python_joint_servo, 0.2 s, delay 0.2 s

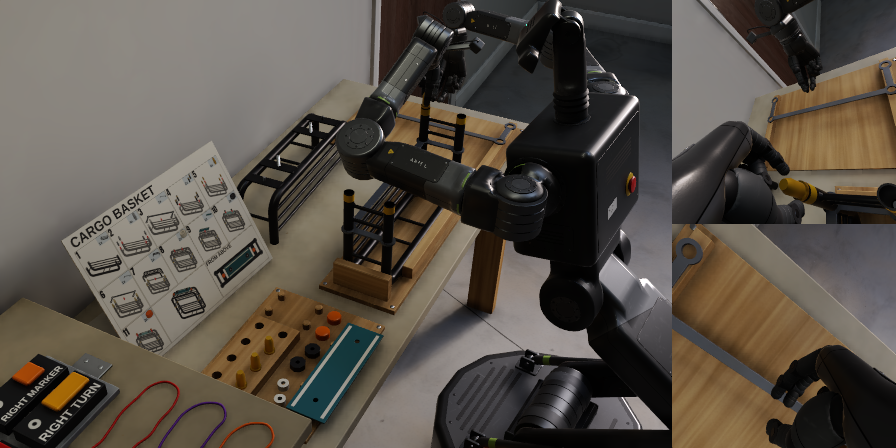R joints 100 57 -85 56 -79 93 -97, 576 -428 102, -9 77 -63, 7 -62 -78, 19, tips 15 30 124, 24 64 126, 6 64 125, -10 41 66, -21 39 59. L joints 103 4 -64 96 70 -86 35, 460 -141 260, 2 0 -100, -60 80 -1, 17, tips 15 -24 124, 15 -69 126, 7 -43 73, -10 -39 64, -21 -39 59. Torso joints 151. Base. Camera -332 1403 1180, 45 -66 -60, -83 -56 0
right.servo_j([1.740, 0.993, -1.487, 0.972, -1.375, 1.626, -1.699])
right.gripper.move(0.019)
right.move_thumb(0.015, 0.030, 0.124)
right.move_index(0.024, 0.064, 0.126)
right.move_middle(0.006, 0.064, 0.125)
right.move_ring(-0.010, 0.041, 0.066)
right.move_little(-0.021, 0.039, 0.059)
left.servo_j([1.795, 0.068, -1.113, 1.677, 1.222, -1.498, 0.610])
left.gripper.move(0.017)
left.move_thumb(0.015, -0.024, 0.124)
left.move_index(0.015, -0.069, 0.126)
left.move_middle(0.007, -0.043, 0.073)
left.move_ring(-0.010, -0.039, 0.064)
left.move_little(-0.021, -0.039, 0.059)
torso.move(0.151)
base.move(0.000, 0.000, 0.000)

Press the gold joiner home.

right.servo_j([1.739, 0.992, -1.487, 0.971, -1.375, 1.626, -1.699])
right.move_little(-0.022, 0.040, 0.059)
left.servo_j([1.843, 0.011, -1.086, 1.559, 1.259, -1.514, 0.555])
left.gripper.move(0.016)
left.move_thumb(0.015, -0.025, 0.124)
left.move_index(0.015, -0.070, 0.126)
left.move_middle(0.006, -0.043, 0.074)
left.move_ring(-0.010, -0.040, 0.066)
